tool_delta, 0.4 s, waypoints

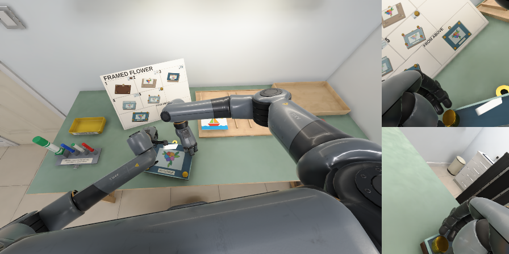R -4 664 310, -1 100 -1, 42 -1 -91, 30, tips 17 23 124, 26 70 125, 6 70 125, -13 40 67. L -185 664 342, 1 100 -1, 16 -1 -99, 30, tips 17 -24 123, 26 -70 124, 6 -70 125, -13 -40 66. Base. Head -9 57. Camera 1469, 0 84 54, 100 0 0

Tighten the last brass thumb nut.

R501503502501501518474t501518496i499491498m500491498r500500498 L502498502501499519489t500492499i500504500m500506499r500500500 B500500500
